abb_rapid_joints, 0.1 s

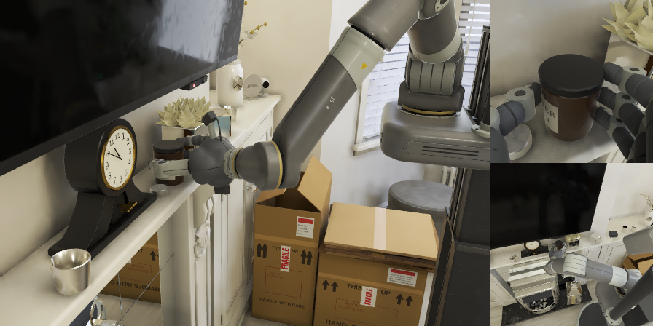R joints -80 56 -29 104 121 -66 81, 599 332 1142, 89 -40 -21, -41 -91 0, 59, tips 0 -43 176, 30 40 178, 0 40 178, -30 39 178. Torso joints 938. Camera 195 1231 1504, 24 -90 -35, -96 -27 2
MoveAbsJ [-79.9,55.6,-28.9,104.0,120.6,-66.1,80.7], vmax, fine, tool0;
g_MoveTo 59.5;
Set_thumb [0.0,-43.2,175.8];
Set_index [30.3,39.8,178.1];
Set_middle [0.0,39.5,178.0];
Set_ring [-30.3,39.3,178.2];
Set_torso [937.7];

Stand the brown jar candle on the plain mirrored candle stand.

MoveAbsJ [-80.2,54.5,-29.0,104.3,120.9,-66.7,80.1], vmax, fine, tool0;
g_MoveTo 44.9;
Set_thumb [0.0,-17.8,169.4];
Set_index [30.3,25.4,175.1];
Set_middle [0.0,26.5,175.0];
Set_ring [-30.3,25.8,175.2];
